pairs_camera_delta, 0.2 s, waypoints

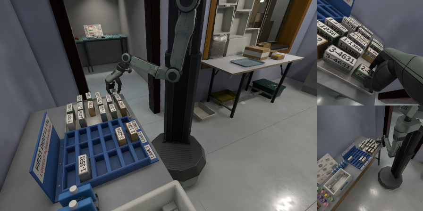R -327 -100 1124, -2 85 53, -92 19 -34, 22, tips 20 28 148, 20 85 150, 8 53 89, -13 49 79. Base. Camera 587, -1 -84 -54

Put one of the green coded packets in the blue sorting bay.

grip=-6 thumb thumb_x=+0 thumb_y=+3 thumb_z=+0 index index_x=+0 index_y=-5 index_z=+0 middle middle_x=+0 middle_y=+0 middle_z=+0 ring ring_x=+0 ring_y=+0 ring_z=+0 | base forward=+0 left=+0 turn_left=+0.0
